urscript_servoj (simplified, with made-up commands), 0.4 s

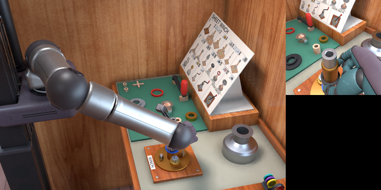R joints 76 77 51 87 -7 51 -59, 458 -157 128, -29 50 -81, 87 50 0, 23, tips 15 21 125, 14 73 125, 6 45 63, -10 43 56, -22 42 51. Torso joints 802. Base. Camera 206 -1041 954, 14 81 -57, 98 -19 -3
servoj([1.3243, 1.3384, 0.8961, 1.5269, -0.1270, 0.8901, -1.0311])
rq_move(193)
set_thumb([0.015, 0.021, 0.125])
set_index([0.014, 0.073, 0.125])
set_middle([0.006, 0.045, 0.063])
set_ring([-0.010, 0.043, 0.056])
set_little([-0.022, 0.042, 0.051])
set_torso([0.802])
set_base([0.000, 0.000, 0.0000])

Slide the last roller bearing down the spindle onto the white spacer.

servoj([1.3225, 1.3414, 0.8944, 1.5251, -0.1282, 0.8878, -1.0325])
rq_move(187)
set_thumb([0.015, 0.018, 0.125])
set_index([0.014, 0.075, 0.125])
set_middle([0.006, 0.045, 0.062])
set_little([-0.021, 0.041, 0.052])
set_base([0.000, 0.000, 0.0001])
